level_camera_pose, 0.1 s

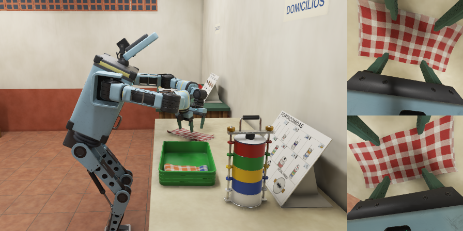R 78 525 1676, 13 98 16, 75 1 -66, 85. L 147 525 1746, -13 98 -16, -75 0 66, 85. Base. Camera 580, 0 25 97, 100 0 0
R520631669513598516575501434085 L537631687487598484425500566085 B500500500

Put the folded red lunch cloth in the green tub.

R520636669513598516575501434085 L535636686487598484425500566085
